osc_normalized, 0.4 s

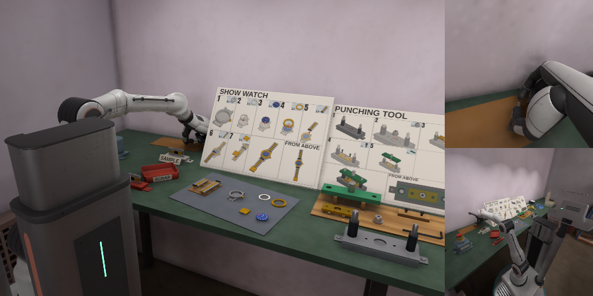R 142 -777 11, 37 -20 -91, -45 -89 1, 7, tips 24 46 155, 25 87 157, 9 62 105, -14 57 94, -30 55 85. Base. Camera -793 345 539, 54 -77 -35, -82 -57 0

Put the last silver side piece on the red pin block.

[0.000, 0.001, -0.006, 0.000, 0.000, 0.000, 0.99, 0.000, 0.030, 0.000, 0.000, -0.030, 0.001, 0.000, 0.000, 0.000, 0.000, 0.000, 0.000, 0.000, 0.000, 0.000, 0.000, 0.000, 0.000]
